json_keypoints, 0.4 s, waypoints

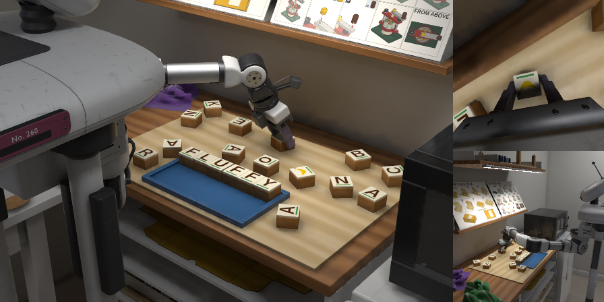R 858 19 884, 41 -15 -90, -34 -94 0, 50. Base. Camera -408 -843 1624, 69 57 -45, 64 -77 0
{"arm": {"points": [808.6, 36.4, 992.1, 870.0, 51.7, 884.2, 846.2, -14.5, 884.2]}, "base": [0.0, 0.0, 0.000]}

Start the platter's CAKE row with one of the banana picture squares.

{"arm": {"points": [808.4, 36.4, 993.0, 868.9, 49.0, 885.2, 847.2, -11.6, 885.2]}, "base": [-0.1, 0.0, 0.000]}
